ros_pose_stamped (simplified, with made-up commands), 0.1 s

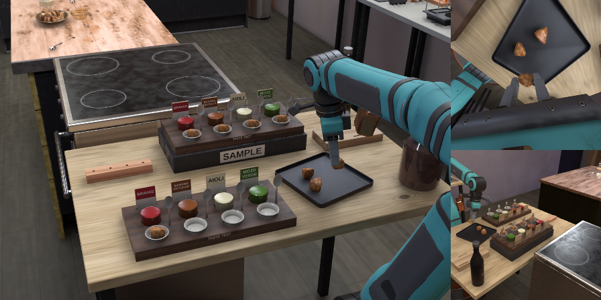R 335 -71 908, -11 -14 -98, 87 -49 -3, 31. Camera -599 651 1587, 79 -36 -50, -42 -91 0
pose: {position: {x: 0.3349, y: -0.0714, z: 0.9084}, orientation: {x: 0.860, y: 0.502, z: -0.083, w: 0.031}}
gripper: {position: 0.0307}

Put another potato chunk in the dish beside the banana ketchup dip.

pose: {position: {x: 0.3289, y: -0.0422, z: 0.9231}, orientation: {x: 0.809, y: 0.583, z: -0.069, w: 0.023}}
gripper: {position: 0.0303}
